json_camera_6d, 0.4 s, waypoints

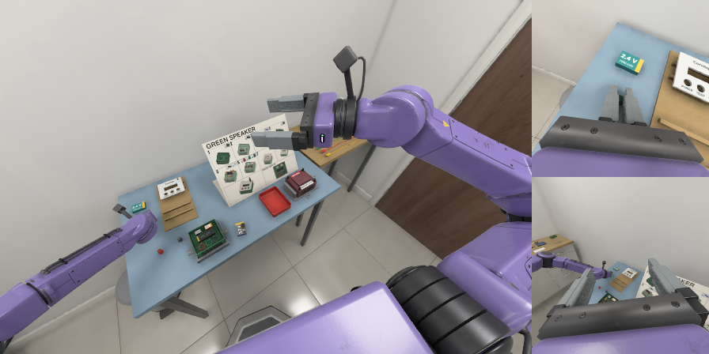R 3 -109 346, -93 -8 35, 27 -80 53, 94. L -520 176 742, -56 4 83, 68 -55 49, 13. Base. Head -19 48. Camera 696, 0 -67 -74
{"right": {"position": [0.003, -0.109, 0.346], "rotation": [-0.238, -0.594, -0.768, 0.274, -0.800, 0.534], "gripper": 0.094}, "left": {"position": [-0.520, 0.176, 0.742], "rotation": [-0.472, -0.837, -0.277, 0.680, -0.545, 0.490], "gripper": 0.013}, "base": [0.000, 0.000, 0.000], "head": [-0.332, 0.837]}

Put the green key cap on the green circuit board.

{"right": {"position": [0.003, -0.109, 0.346], "rotation": [-0.238, -0.595, -0.768, 0.274, -0.800, 0.534], "gripper": 0.094}, "left": {"position": [-0.518, 0.168, 0.731], "rotation": [-0.467, -0.840, -0.275, 0.687, -0.541, 0.486], "gripper": 0.001}, "base": [0.000, 0.000, 0.000], "head": [-0.329, 0.836]}
